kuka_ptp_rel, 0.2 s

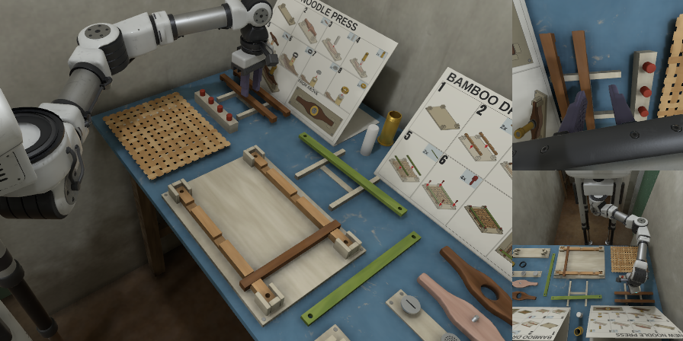R joints -55 96 86 71 85 96 64, 827 198 85, 0 0 -100, -99 -15 0, 34. Torso joints 567. Base. Camera 217 -552 739, 47 53 -71, 79 -61 7

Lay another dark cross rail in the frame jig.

PTP_REL {A1 1.75, A2 -0.71, A3 0.75, A4 -7.20, A5 0.70, A6 -0.42, A7 10.62}
